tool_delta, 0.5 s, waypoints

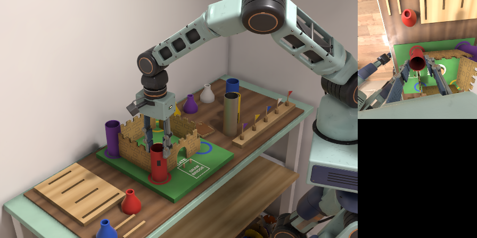R -77 847 1179, 0 100 0, -85 0 52, 46. Base. Camera 986, -1 54 84, 100 2 0

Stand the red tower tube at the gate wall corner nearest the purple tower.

R500500500500500500512
